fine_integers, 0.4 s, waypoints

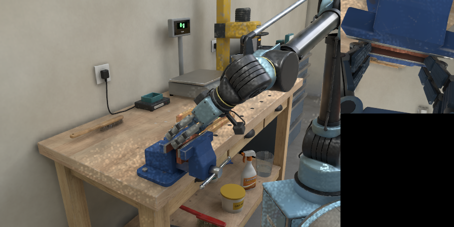R 67 588 135, 50 51 -70, -70 71 1, 89. Camera -641 702 459, 93 -10 -34, -13 -99 -5
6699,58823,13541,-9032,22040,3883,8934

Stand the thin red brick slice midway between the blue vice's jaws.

6710,58817,13514,-9033,22039,3882,10547
